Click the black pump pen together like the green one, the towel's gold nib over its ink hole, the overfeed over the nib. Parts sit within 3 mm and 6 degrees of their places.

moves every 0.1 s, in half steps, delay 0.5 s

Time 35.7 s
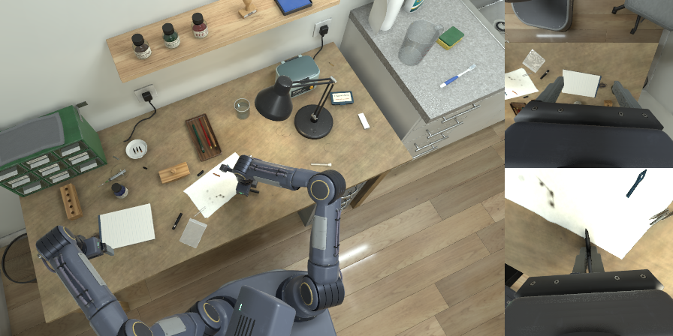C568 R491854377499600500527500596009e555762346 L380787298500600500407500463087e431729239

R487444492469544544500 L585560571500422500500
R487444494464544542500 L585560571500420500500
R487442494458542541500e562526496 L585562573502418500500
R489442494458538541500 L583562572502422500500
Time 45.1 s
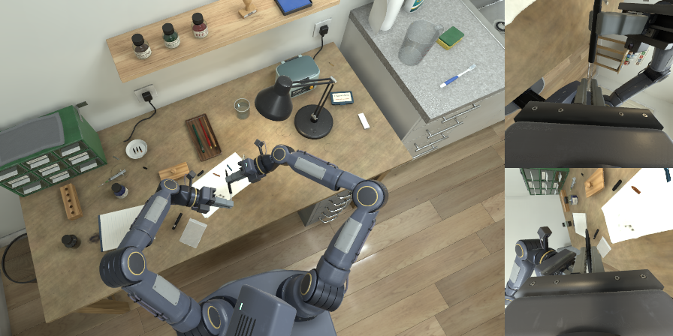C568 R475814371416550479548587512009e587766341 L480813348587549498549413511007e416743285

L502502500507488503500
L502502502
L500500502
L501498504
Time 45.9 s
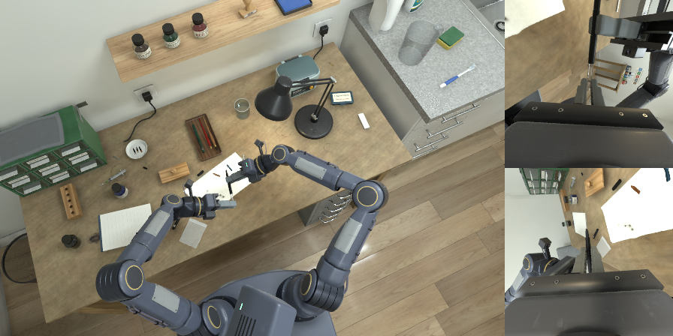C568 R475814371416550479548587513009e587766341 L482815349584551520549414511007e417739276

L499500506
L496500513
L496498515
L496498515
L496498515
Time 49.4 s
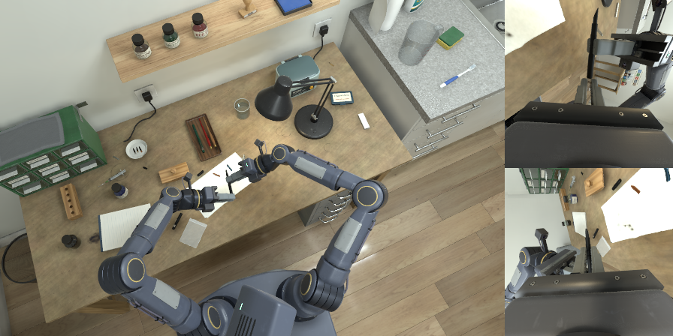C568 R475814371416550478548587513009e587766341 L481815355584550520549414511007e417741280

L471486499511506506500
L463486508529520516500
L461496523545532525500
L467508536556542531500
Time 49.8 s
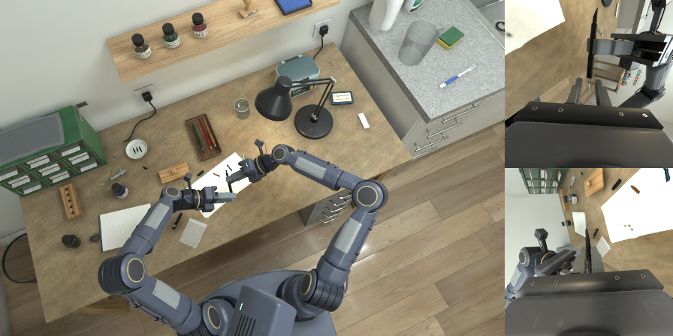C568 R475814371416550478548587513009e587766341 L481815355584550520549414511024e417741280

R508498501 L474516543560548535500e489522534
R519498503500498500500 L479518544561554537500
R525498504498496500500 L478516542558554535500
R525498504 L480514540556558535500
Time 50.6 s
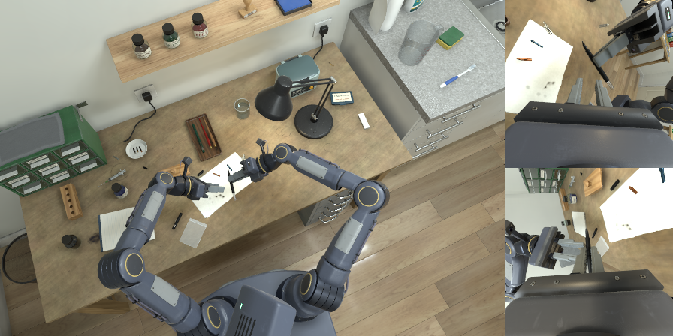C568 R478814372416550478548587513009e588766340 L469816366573566517562446443024e415744284

L479514534546568531500
L481512533542570532500
L481512533539572530500
L481512533537574530500
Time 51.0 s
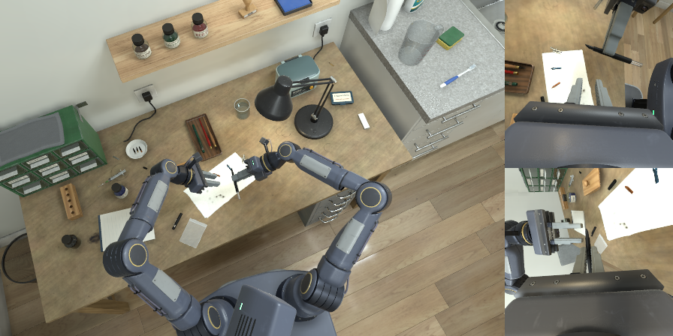C568 R481814372416550477548587513009e590767340 L464819374563577515535489407024e416748291

L479512534533574529500e508534539
L481512533531578529500
L479518534529580528500
L481520531525580526500
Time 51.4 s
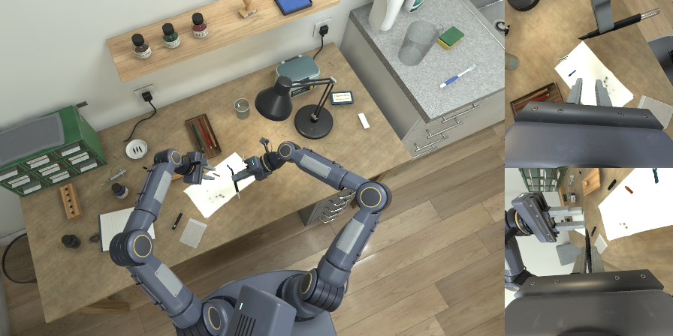C568 R481814372416550477548587513009e590767340 L460822381551585512484523404024e417752298

L482524529523582527500
L484528527520580525500
L485534523516584526500
L485540519512582524500
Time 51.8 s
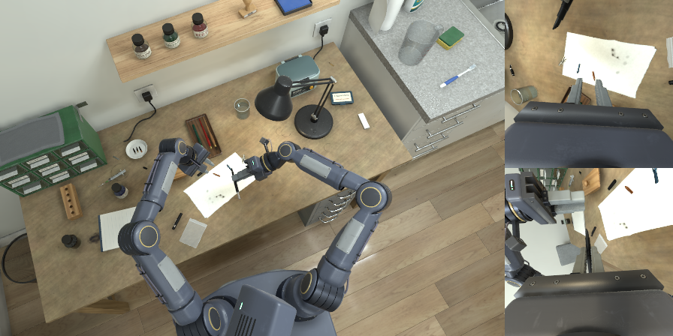C568 R481814372416550477548587513009e590766340 L456825389538592508432533435024e419759307

L486546514510584525500
L488550512508586523500
L489550510504582522500
L491550508501572518500
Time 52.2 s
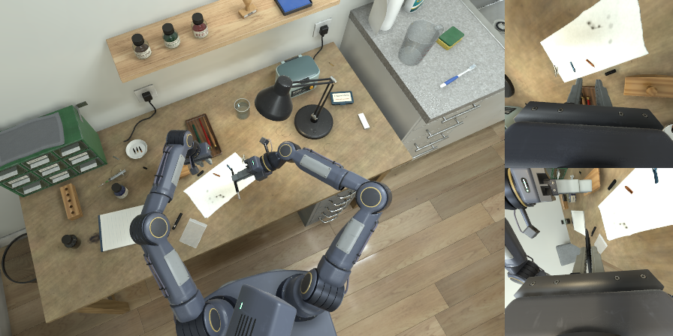C568 R481814372416550477548587513009e590766340 L452831395523597505403524490024e424766315

L492544503500552514500e509532517
L496536501501528508500
L498526498500510502500
hold
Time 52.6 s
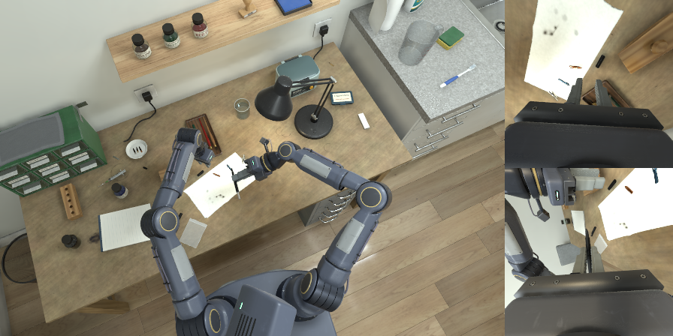C568 R481814372416550477548587513009e590766340 L449841399508600501413507549024e429773321

hold
L502498498
hold
hold
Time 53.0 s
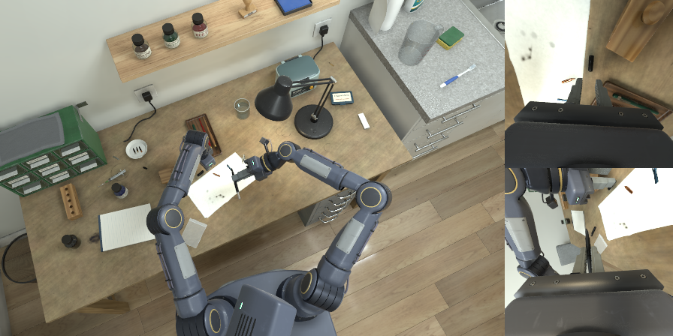C568 R481814372416550477548587513009e590767340 L448850400500600500433500574024e431778324

hold
L483508482500498500500
L467518469500494500500
L469524473
L485526484
L495524493
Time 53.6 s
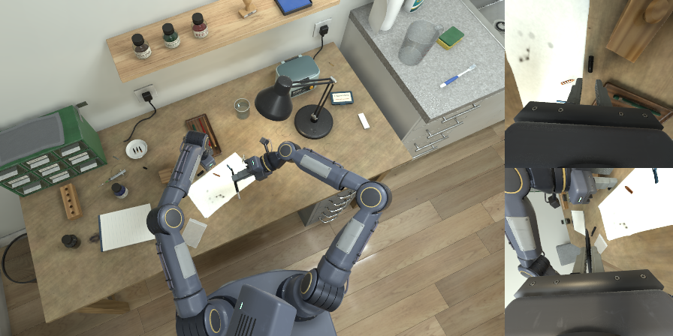C568 R481814372416550477548587513009e590767340 L448851400500600499433500574024e431779325

L497518496
hold
hold
hold
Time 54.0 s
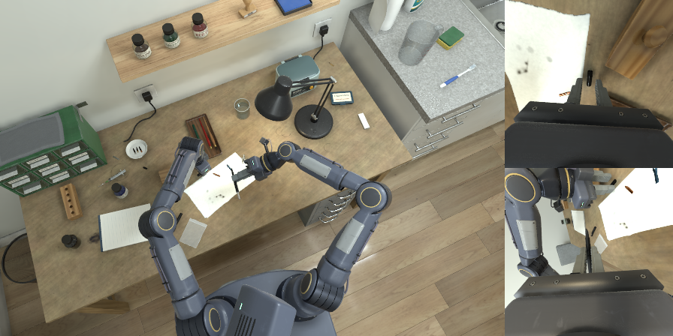C568 R481814372416550477548587513009e590767340 L444855396500600499431500572024e426777322

hold
hold
L500502498
L500498498500500502476
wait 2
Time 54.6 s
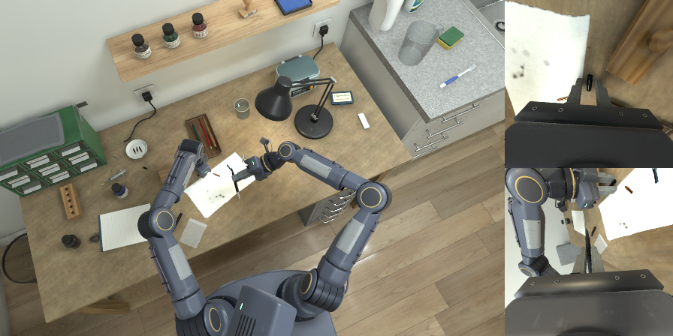C568 R481814372416550477548587513009e590767340 L443857395500600499431501572024e425778322

hold
hold
hold
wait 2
R498498498 L500496498
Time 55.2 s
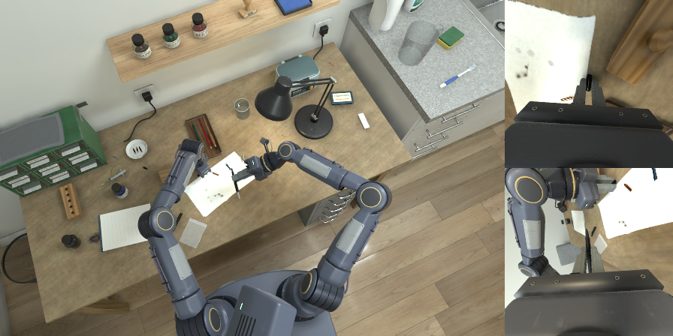C568 R481814372416550477548587513009e590767340 L443857395500600499431500572010e425778322

R489498496 L500486498
R478500491 L500472498502496498500
R476500490 L501454496501478494500
R480498491 L505444493498458488500
R489498496 L509434491493438483500
R495498497 L512432486491424481500
L513432482489416480500
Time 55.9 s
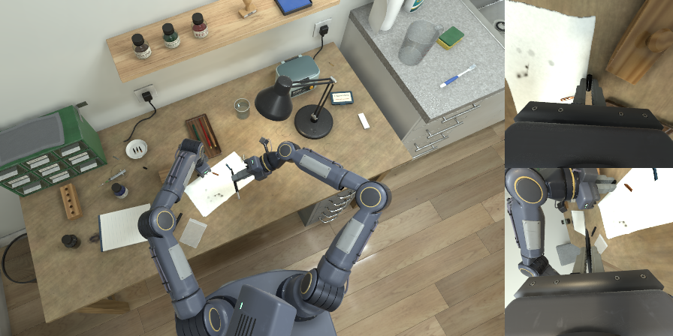C568 R480814372416550477548587513009e590767340 L443856395499600499431500572010e425777322

R500498498 L515440479484418478500e485482482
L515446477480418479500
R500500498500498498500 L518450473478418479500
L523456464474418480500
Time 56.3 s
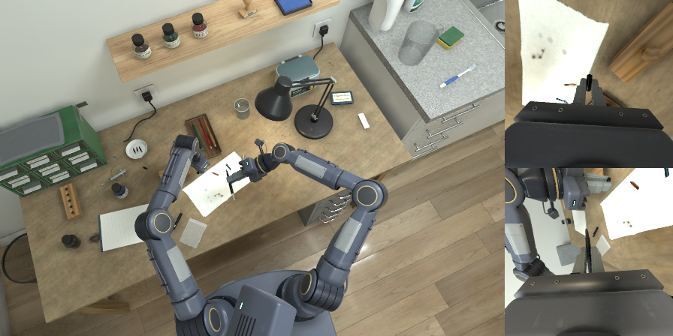C568 R476814371416550476548587513009e587766341 L444846394507600499414507551010e424773319

R500498498 L524466460472420480500
L526472457468420479500
L527476455464424479500
L527480455460424480500
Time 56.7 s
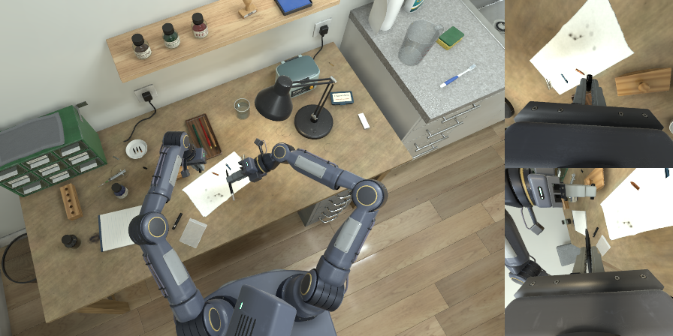C568 R476814371416550477548587513009e587766341 L447833391523597497403523492010e422767315

L527484455459426482500
L527484453457428483500e487480468
L527484453452430481500
L527482453450430482500
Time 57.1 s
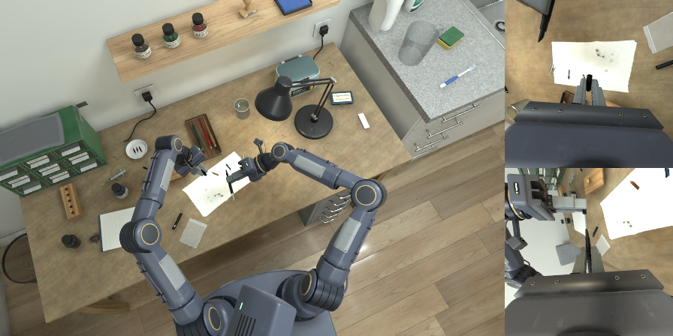C568 R476814371417550476549586513009e587766341 L452825383539592497429528436010e419760308

L527482453446432482500
L527482453445434483500
L527482453442438481500
L528480451440440481500
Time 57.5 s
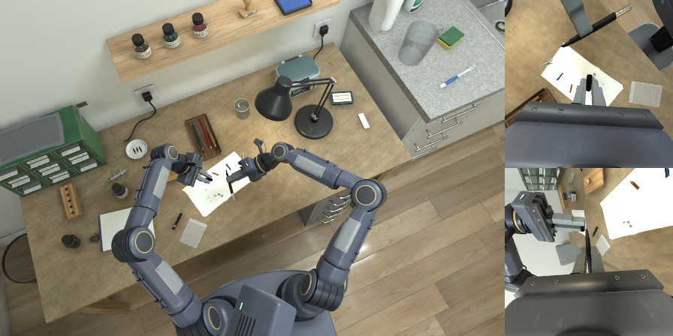C568 R476814371417550476549586513009e587766341 L458822374553585496477510403010e416754300

L528480449439444484500
L530480449435446484500
L530480447432448483500
L531480442432452483500
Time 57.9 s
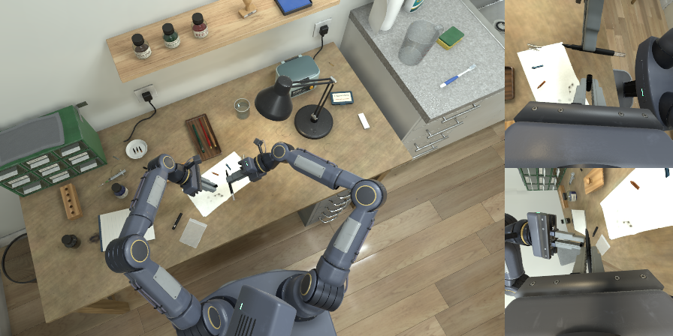C568 R476814371417550476549586513009e587766341 L463818364566575495524472407010e416749293

L533480442431454485500
L541490463443466487500
L544502485456474491500e500502510
L535510502475486494500e497510521
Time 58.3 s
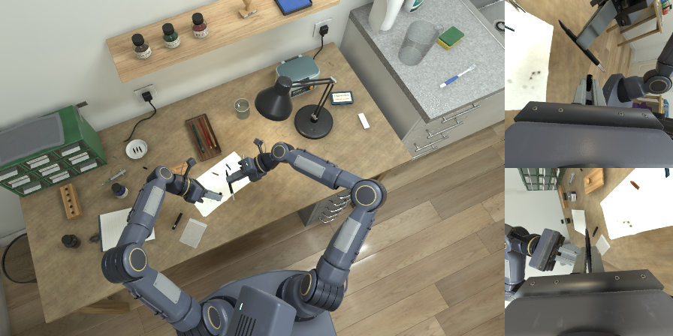C568 R476814371417550476549586513009e587766341 L469814354577563494551433446010e417744287

L526512508
L513508508500500500500
hold
hold
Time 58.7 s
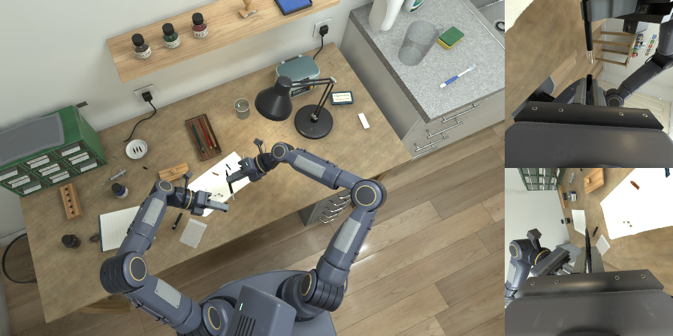C568 R476814371417550476549586513009e587766341 L477811344586551494551414501010e418740281

hold
L497500505
L496500511502500500500
L496500513
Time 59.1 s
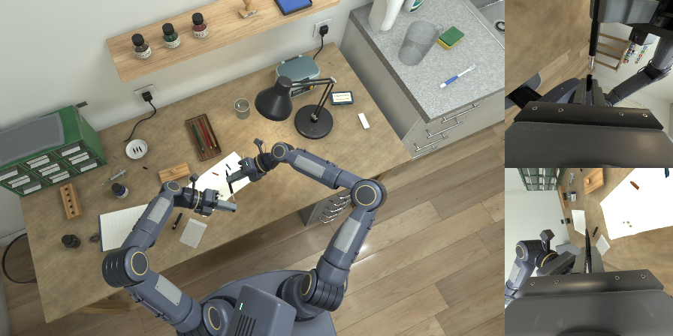C568 R476814371417550476549586513009e587766341 L483813345588548493548413514010e418742285

L497500509
L499498504
L500498502
L500500502
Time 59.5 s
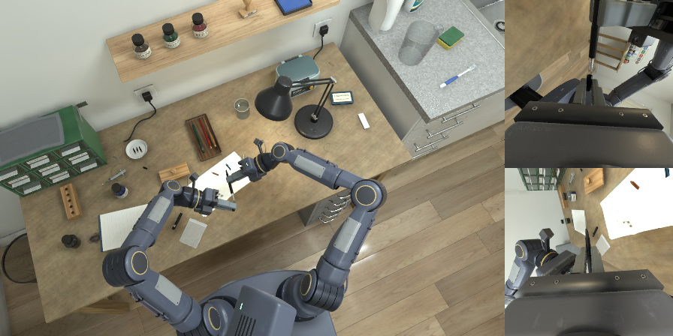C568 R476814371417550476549586513009e587766341 L482813346588548494548413513010e418742285

hold
L502500502
L504500501
L506502501502496502500
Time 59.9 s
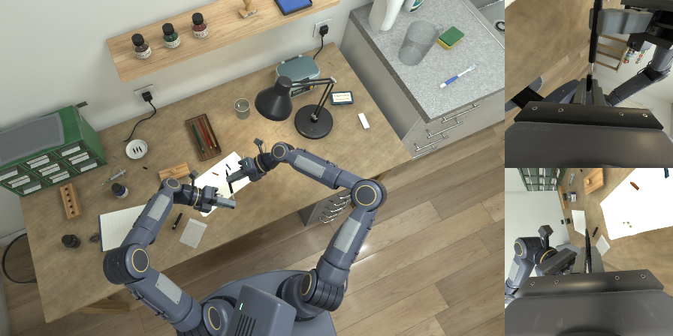C568 R476814371417550476549586513009e587766341 L482814348588548493548413513010e418743286

L504502501504492501500
L504502501509486503500
L504500501511482504500
L504500501511480502500
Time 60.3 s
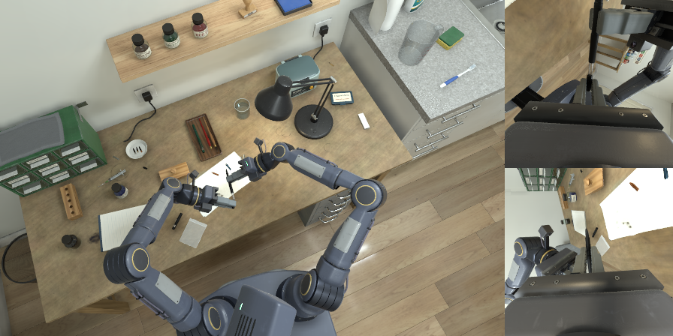C568 R476814371417550476549586513009e587766341 L482814348588548493548413513010e418743287

L502502502511482502500
L500502502511484502500
L502500502509486503500
L502500500507486503500
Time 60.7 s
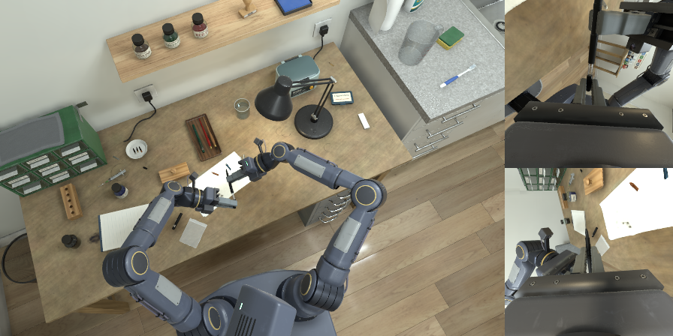C568 R476814371417551476549586514009e587766341 L483814348587549501548413513010e418742285

L502500500507490503500
L500498500504494501500
L498498500
L496498503
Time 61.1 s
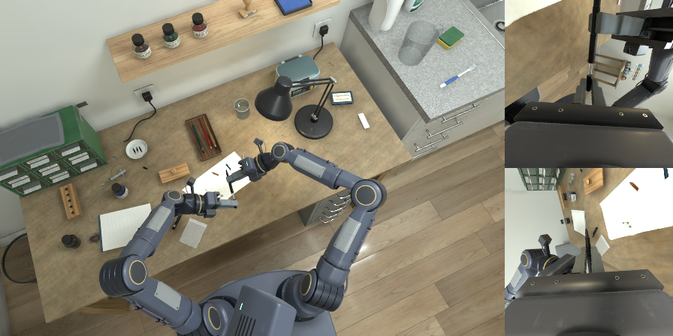C568 R476814371417550476549586514009e587766341 L483815349585550516548413512010e419739279

L496498503
hold
hold
hold
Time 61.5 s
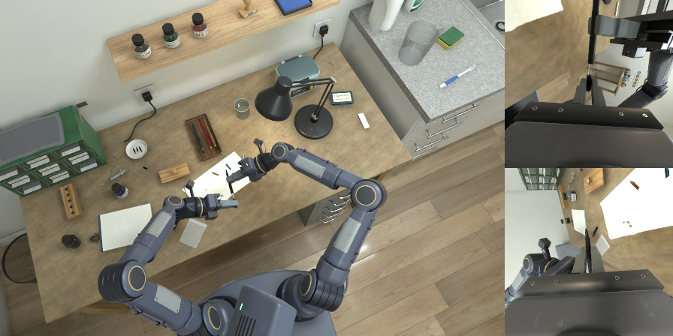C568 R476814371417550476549586513009e586766341 L483815349583550523549414512010e419738275

L497498507
L496500515
L495500519
L495498519
L495498517
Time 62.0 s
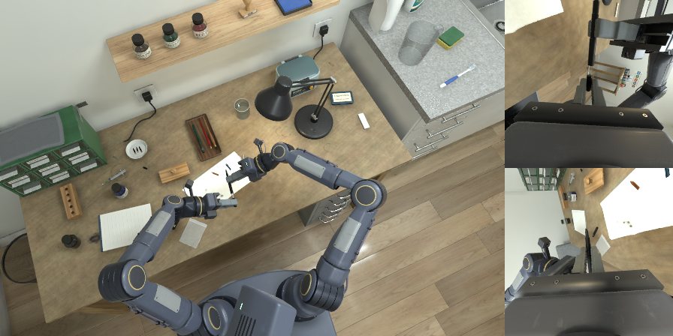C568 R476814371417550476549586513009e587766341 L483815350583550523549414512010e419738276

L496498515
L494498515
L494498515
L494498515
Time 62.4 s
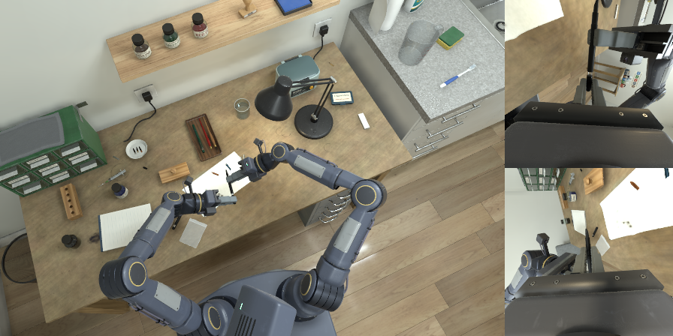C568 R476814371417550476549586513009e587766341 L482815353583550523549413512010e419739278

L494498515
hold
hold
L495498505
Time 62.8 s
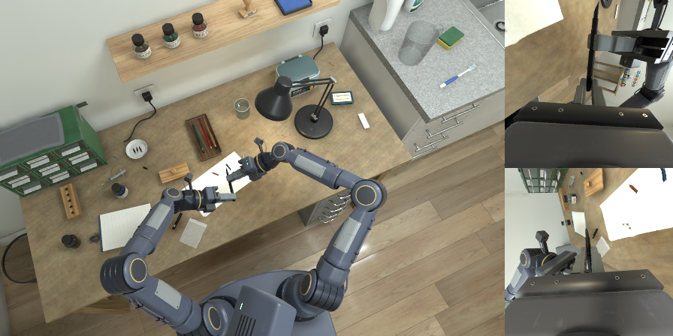C568 R476814372417550478549586513009e587766341 L482815355584550521549413512010e419740280

L498498498
L499498492
L500500490
L501498492
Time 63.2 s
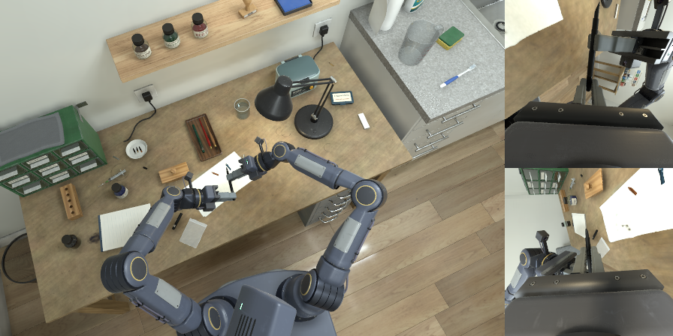C568 R476814373416550478549586513009e587766341 L482815356584550521549413512010e419740281

L501498492
hold
hold
L500500498
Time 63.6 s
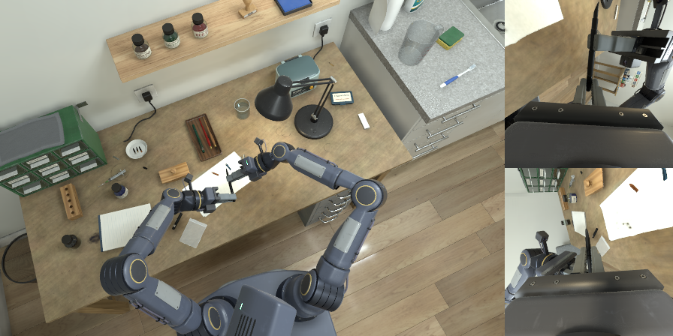C568 R476814372417550477549586513009e587766341 L482815355584550522549414512010e419739280

L500500502
hold
hold
hold
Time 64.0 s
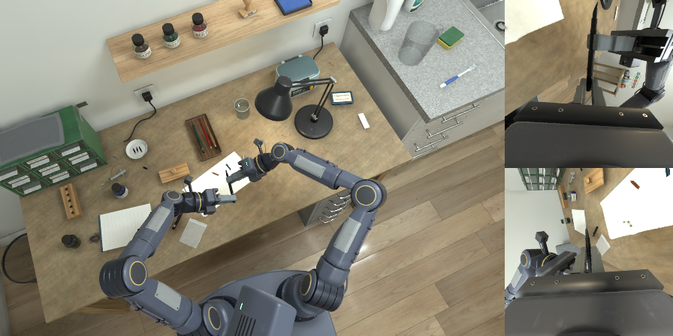C568 R476814371417550476549586513009e587766341 L482814354583550523549414513010e419739278

L500498498500500500514
hold
hold
hold
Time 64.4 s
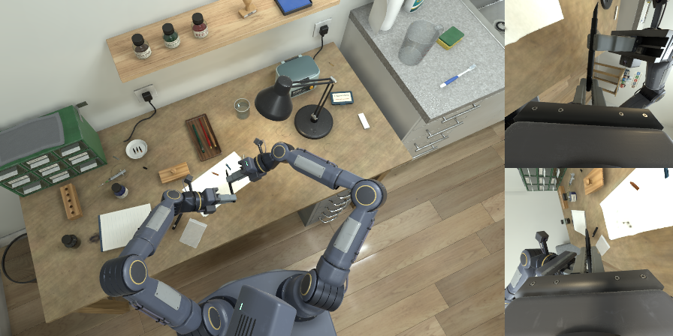C568 R476814371417550476549586513009e587766341 L482815354583550523549414513010e419739279

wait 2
L497500507
L495500521
L493500532
L492500538
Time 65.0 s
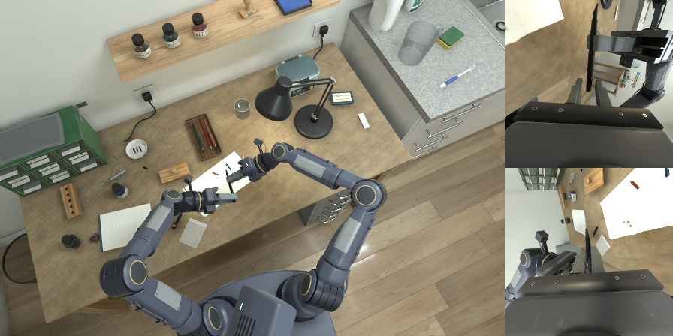C568 R476814371417550476549586513009e587766341 L482814354583550523549414513024e419739279

L492500536
L493498534
L496498523
L497498509
L498498500
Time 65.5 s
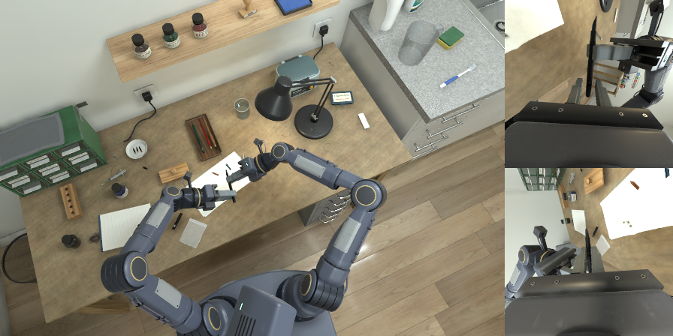C568 R476814371417550476549586513009e587766341 L481815358583550523549414513024e419740282

hold
hold
L500500498500500500476
hold
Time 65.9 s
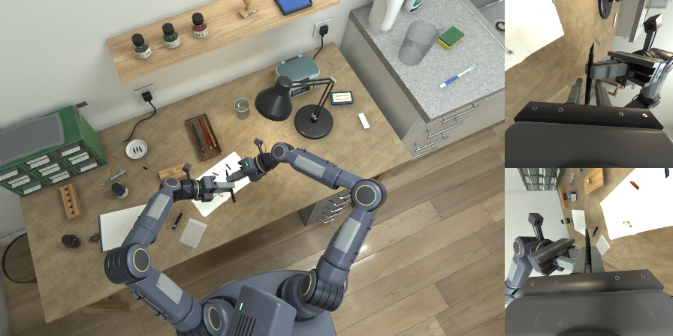C568 R476814371417550476549586513009e587766341 L479815365584550522549414513024e419743287

hold
hold
hold
hold
hold
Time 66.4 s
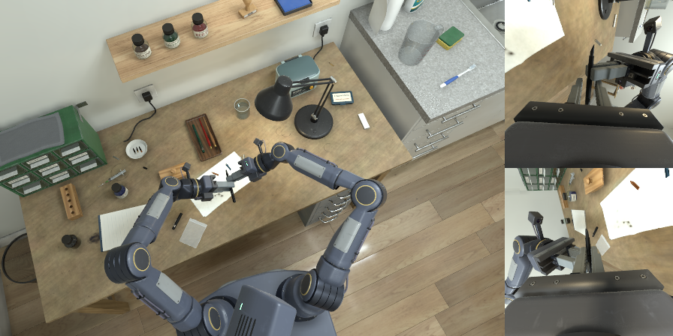C568 R476814371417550476549586513009e587766341 L479815366583550523549414513024e419743287

hold
R502498498500500500520
hold
hold
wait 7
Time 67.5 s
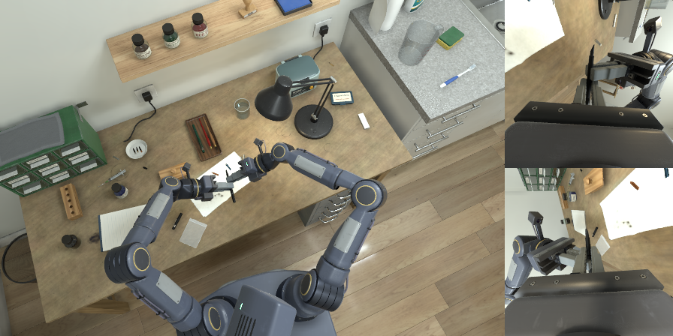C568 R476814371417550476549586513009e587766341 L479815366584550523548413513009e419743287

R504496499
R514490502
R533484505501500496500
R554482505506500485500
R570488497509500468500
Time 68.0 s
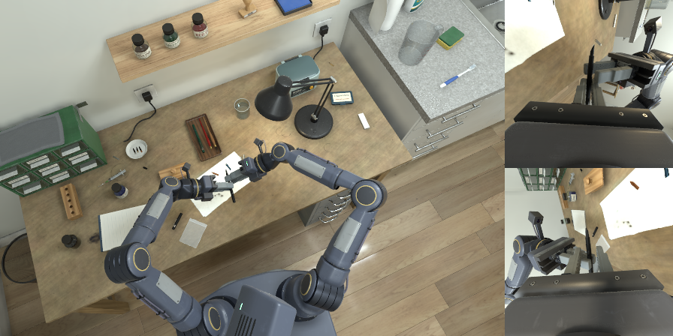C568 R476814371417550476549586513029e587766341 L479815366583550523549414513009e419743287

R585502484514500451500
R587514476517500443500 L498498498503496493500
R587516474518500438500e478434439 L496500499508490485500
R586516478516500439500 L494504499514480473500
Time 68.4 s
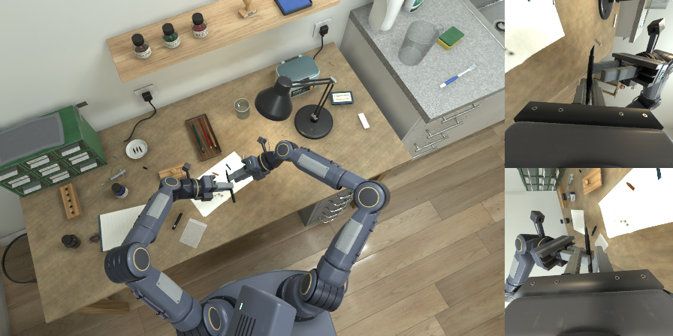C568 R480812372418552476551585514029e588765339 L479815366583550523549414513009e419743287

R589516488518500436500 L490504500519472465500
R588516504517498441500 L488502500520470458500e432548493
R578516522515498445500 L488502498519470456500
R566514532511500456500 L486502498518474461500
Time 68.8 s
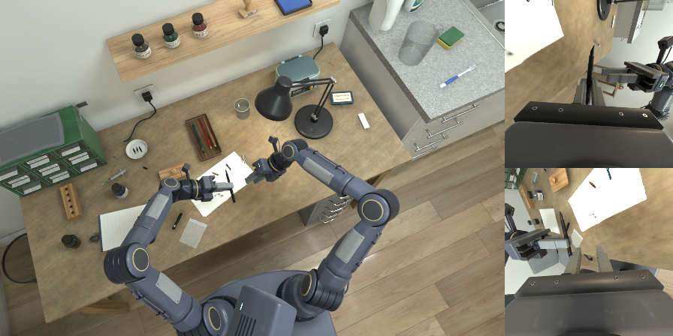C568 R498813369441579484576561521029e587750327 L479815366584547525546412512009e418743287

R549510528509500468500 L488502498513478469500
R529506518505500483500 L492500499509488482500
R513504506
hold
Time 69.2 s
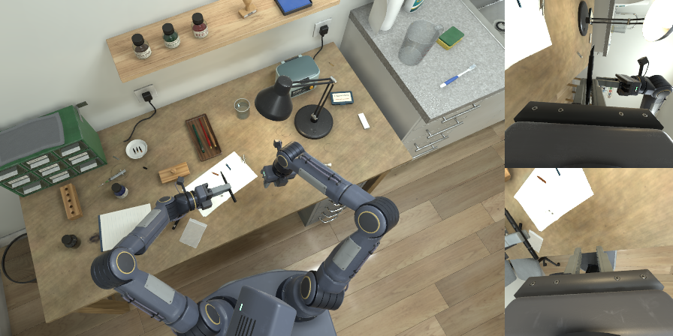C568 R516817368480598494594521527029e582741318 L477816366587521545520402507009e408749285

R500500498 L502498498500500500500
hold
hold
hold
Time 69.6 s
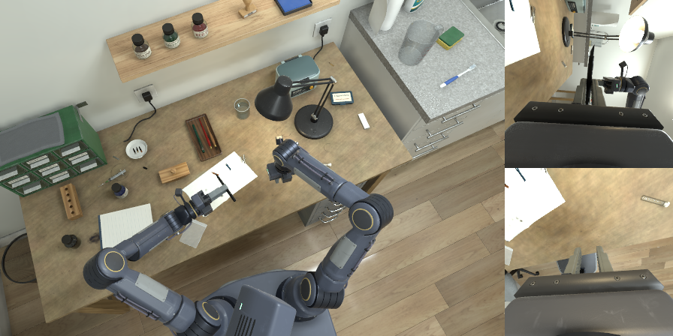C568 R525819374500600500596500527029e578741319 L474816366582500557500400500009e398760286

hold
L504498497
hold
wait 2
B499498503
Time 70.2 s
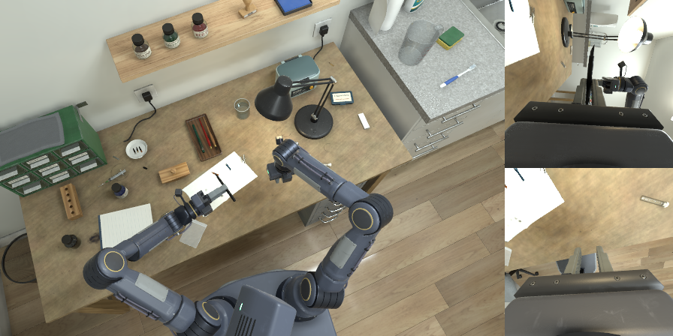C568 R525819374500600500596500527029e578741320 L474816366582500558500400500009e398760286

B497492510
B493483521
B489474533
B486466544
B484459554
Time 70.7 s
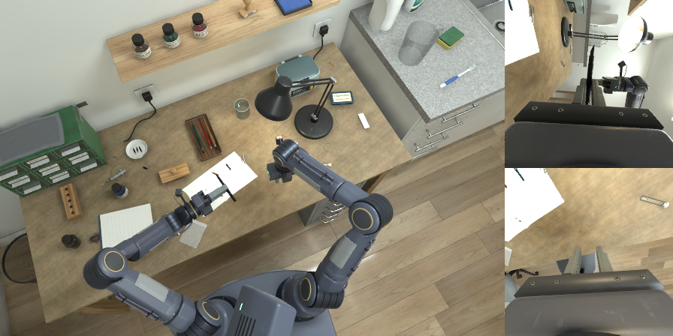C568 R525819374500600500596500527029e578741320 L475816366582500557500400500009e398760286

B482452562
B480445570
R504498499 B479441576
B478438580
